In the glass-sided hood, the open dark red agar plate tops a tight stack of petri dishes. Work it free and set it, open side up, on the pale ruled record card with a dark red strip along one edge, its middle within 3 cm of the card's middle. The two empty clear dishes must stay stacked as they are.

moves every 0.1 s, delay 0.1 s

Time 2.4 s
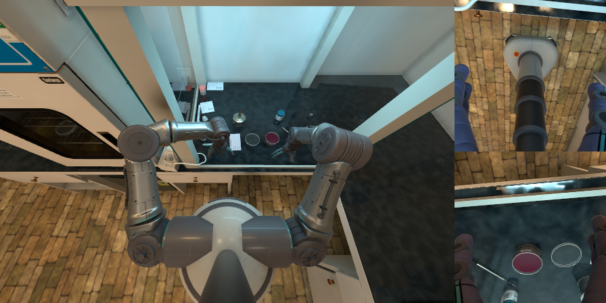C563 R565660326500600500400500500083t500450596i508549597m492549597e562575289 L493642320500600500600500499083t500550596i508451597m492451597e446581296

hold
R500499500
L500502500
Re500501498 L500504500e500504500
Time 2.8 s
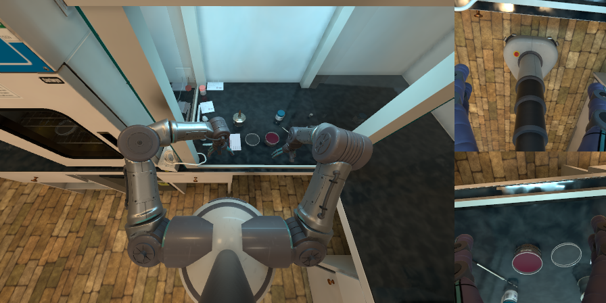C563 R565660326500600500400500501083t500450596i508549597m492549597e562575289 L493642320500600500600500499083t500550596i508451597m492451597e446581296

Re500503497 L500505499e500506499
Re500504496 L500507499e500508499
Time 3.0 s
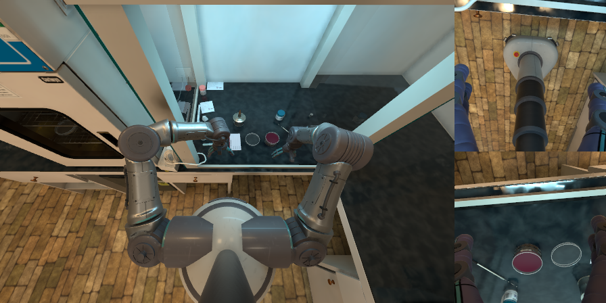C563 R565659326500600500400500501083t500450596i508549597m492549597e562574289 L493643320500600500600500499083t500550596i508451597m492451597e446581296

Re499504495 L500509500e500510500
Re499504494 L500511500e500512500
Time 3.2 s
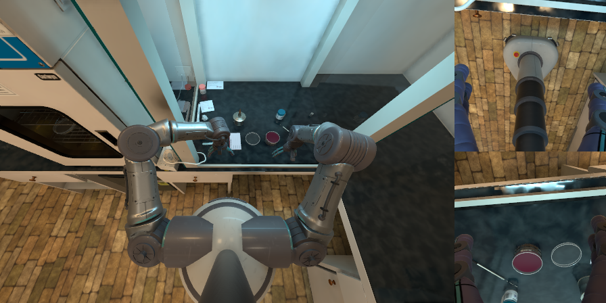C563 R565657326500600500400500501083t500450596i508549597m492549597e562573288 L493642320500600500600500499083t500550596i508451597m492451597e446580296

Re500505494 L500513500e500513500
Re500506493 L500514500e500515500
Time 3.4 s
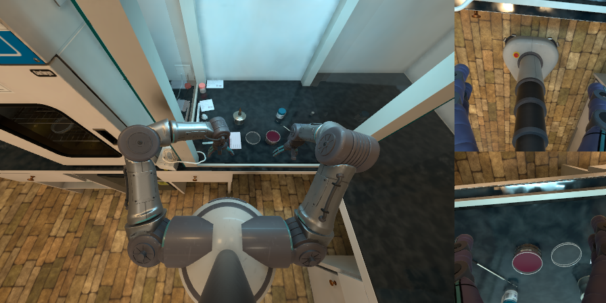C563 R565654326500600500400500501083t500450596i508549597m492549597e562572287 L493642320500600500600500499083t500550596i508451597m492451597e446580296

Re499508492 L500515499e500516500
Re499509491 L500517499e499518499
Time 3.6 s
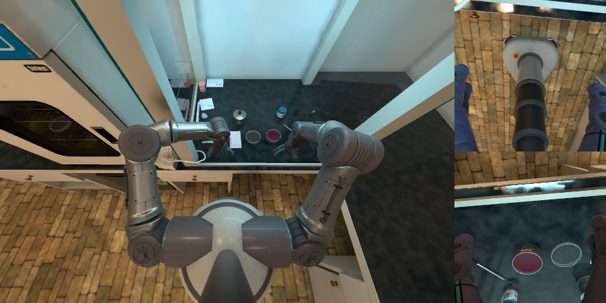C563 R565651326500600500400500501083t500450596i508549597m492549597e562570286 L493643320500600500600500499083t500550596i508451597m492451597e446580296

Re499510491 L500518500e500519500
Re499511491 L500519500e500520500
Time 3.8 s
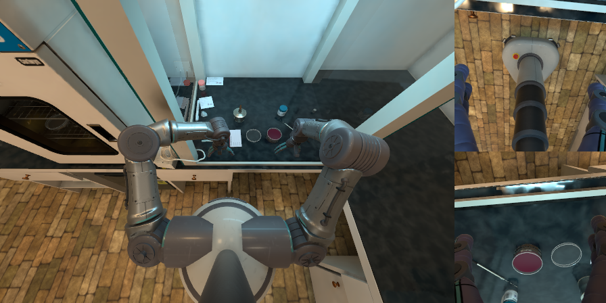C563 R565647326500600500400500501083t500450596i508549597m492549597e562568284 L493642320500600500600500499083t500550596i508451597m492451597e446580296

R500499500e499512490 L500520500e500520500
Re499513490 L500521500e500521500
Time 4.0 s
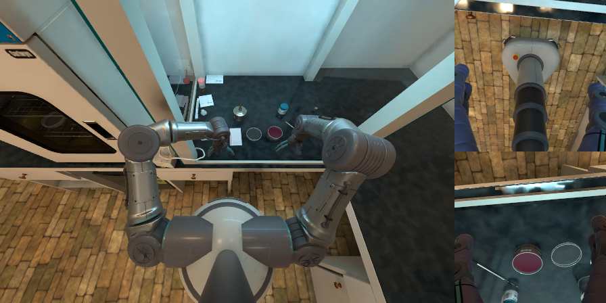C563 R565643326500600500400500501083t500450596i508549597m492549597e561566282 L493642320500600500600500499083t500550596i508451597m492451597e446580296

Re499513491 L500522500e500522500
Re499513491 L500523499e500522500
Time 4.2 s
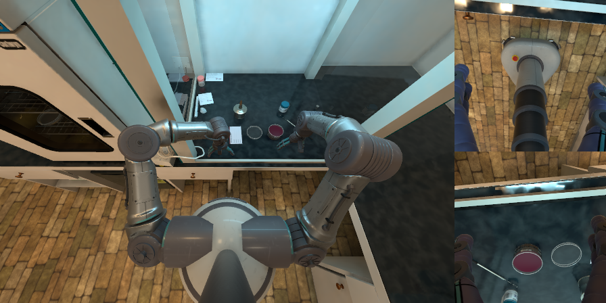C563 R565638326500600500400500501083t500450596i508549597m492549597e561564280 L493642320500600500600500499083t500550596i508451597m492451597e446580296

Re498514492 L500523499e500521500
Re498515492 L499522500e500521500
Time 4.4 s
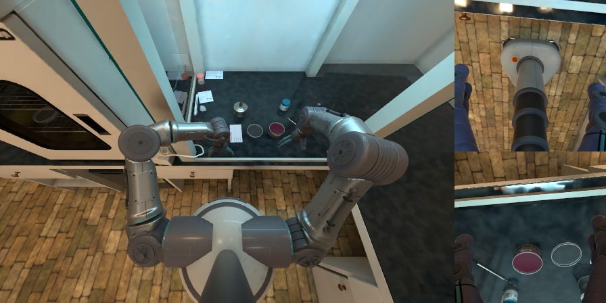C563 R565633326500600500400500501083t500450596i508549597m492549597e561562278 L493643320500600500600500499083t500550596i508451597m492451597e446580296

Re499515492 L499522500e500522500
Re499516493 L500522500e500522501
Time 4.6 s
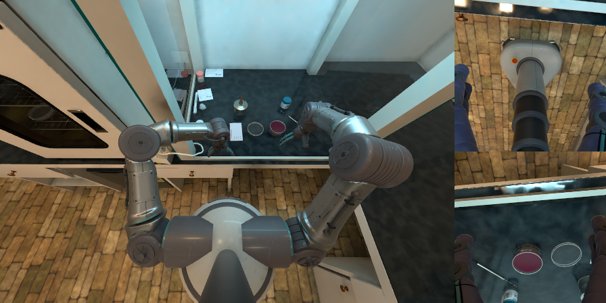C563 R565629326500600500400500501083t500450596i508549597m492549597e561561276 L492643320500600500600500499083t500550596i508451597m492451597e446580296

Re498516493 L501522500e500522501
Re498517494 L500522500e500521500
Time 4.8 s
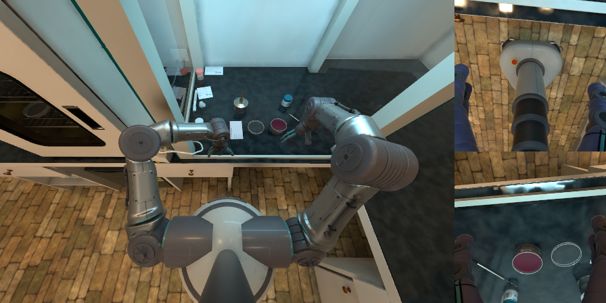C563 R565624326500600500400500501083t500450596i508549597m492549597e560560275 L493644320500600500600500499083t500550596i508451597m492451597e446580296

Re498517494 L500521499e500521500
Re499517495 L500519499e500520500
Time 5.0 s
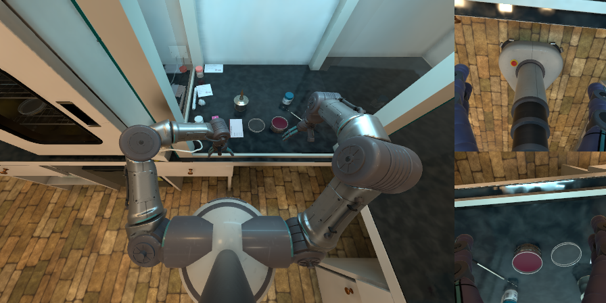C563 R565620326500600500400500501083t500450596i508549597m492549597e560559273 L493644320500600500600500499083t500550596i508451597m492451597e446580296

Re499517496 L500518500e500520500
Re498518496 L500517500e500519499
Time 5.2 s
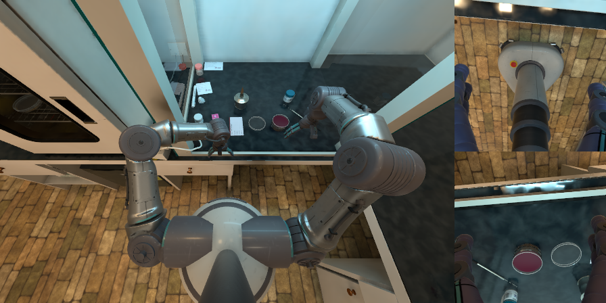C563 R565615326500600500400500501083t500450596i508549597m492549597e560558272 L493644320500600500600500499083t500550596i508451597m492451597e446581296

Re498519497 L500516500e500519499
Re499517497 L500515500e499517499
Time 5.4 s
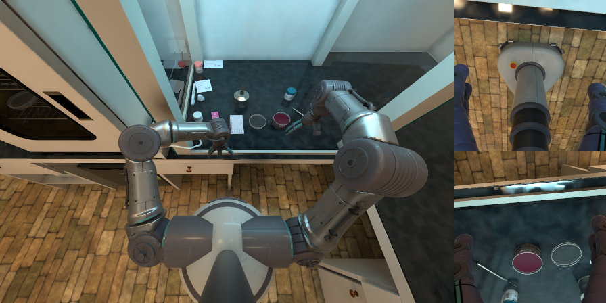C563 R565611326500600500400500501083t500450596i508549597m492549597e559557271 L493643320500600500600500499083t500550596i508451597m492451597e446580296

Re499514498 L500513500e500514500
R500501500e499511499 L500511500e500511500
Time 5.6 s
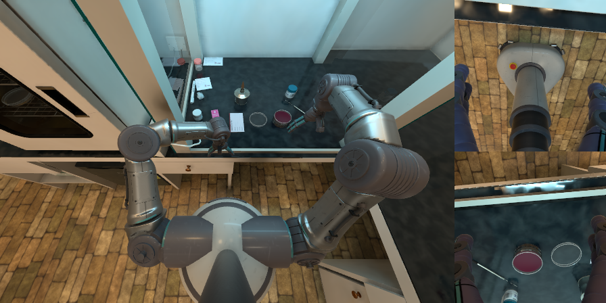C563 R565607326500600500400500501083t500450596i508549597m492549597e559557271 L493642320500600500600500499083t500550596i508451597m492451597e446580296

Re499509499 L500510500e500510500
L500508500e500508500
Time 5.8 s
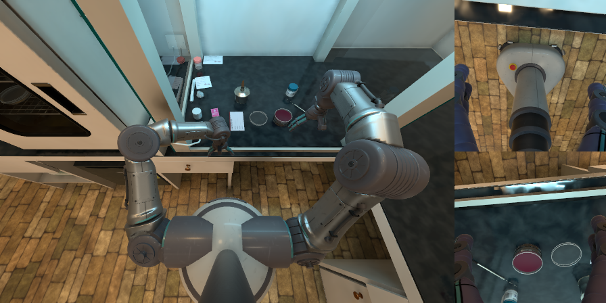C563 R565605326500600500400500501083t500450596i508549597m492549597e559558271 L493642320500600500600500499083t500550596i508451597m492451597e446580296

L500506499e500506500
L500504499
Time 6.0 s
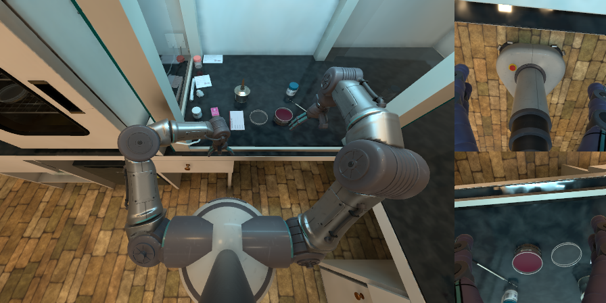C563 R565603326500600500400500501083t500450596i508549597m492549597e559558271 L493642320500600500600500499083t500550596i508451597m492451597e446581296

hold
hold
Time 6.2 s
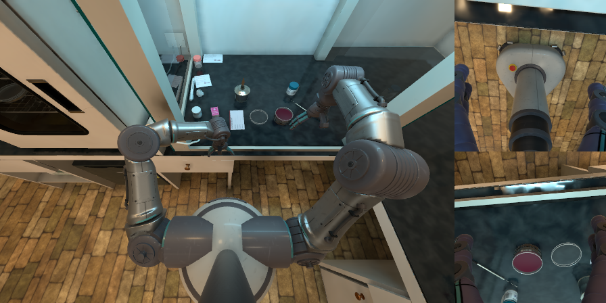C563 R565603326500600500400500501083t500450596i508549597m492549597e559558271 L493642320500600500600500499083t500550596i508451597m492451597e446581296

hold
Rt500498499i500503499m500503499
